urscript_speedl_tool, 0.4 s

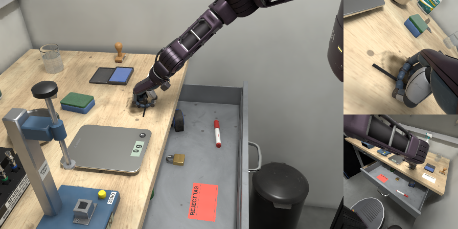R -116 637 880, 0 100 0, -98 0 18, 0, tips 14 30 89, 17 42 90, 5 36 58, -8 33 52, -17 33 47. Camera 786, -3 60 80, 100 4 0

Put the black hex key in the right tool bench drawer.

speedl(in_tool([-0.001, 0.001, -0.052, 0.00, 0.00, 0.00]), a=5)
rq_move(255)
set_thumb([0.000, 0.000, 0.000])
set_index([0.001, -0.003, -0.002])
set_middle([0.000, 0.000, -0.006])
set_ring([0.000, 0.000, -0.004])
set_little([-0.001, 0.000, -0.007])
